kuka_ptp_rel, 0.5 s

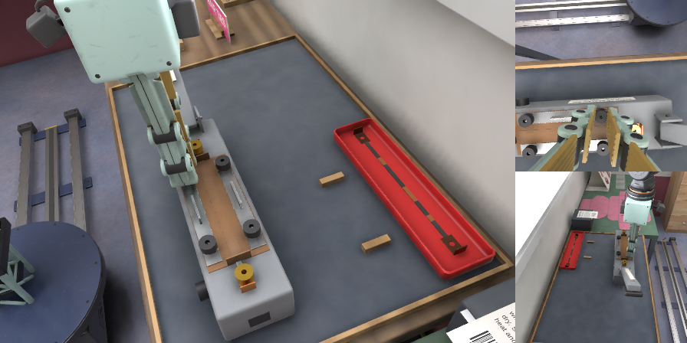R joints 37 40 120 0 21 155, 557 -391 888, 0 0 -100, 19 98 0, 17. Torso joints 150. Camera 562 -781 1245, 16 67 -72, 94 -34 -11

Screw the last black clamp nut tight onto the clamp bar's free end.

PTP_REL {A1 -0.05, A2 0.02, A3 -0.05, A4 -0.36, A5 0.10, A6 6.07}
GRIP(27.7)
